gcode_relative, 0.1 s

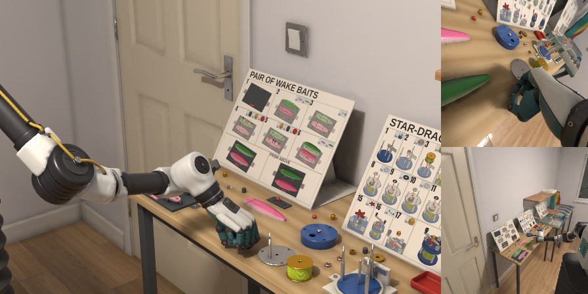R 323 -659 1, 0 0 -100, 13 -99 0, 0, tips 17 35 105, 19 55 107, 7 44 73, -10 40 65, -21 39 59. Base. Camera -961 -1260 837, 83 41 -38, 44 -90 -2

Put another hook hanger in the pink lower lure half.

M100 (middle) 0.0 0.1 -1.6
M100 (ring) 0.0 -0.2 -1.3
M100 (little) 0.0 0.0 -1.4
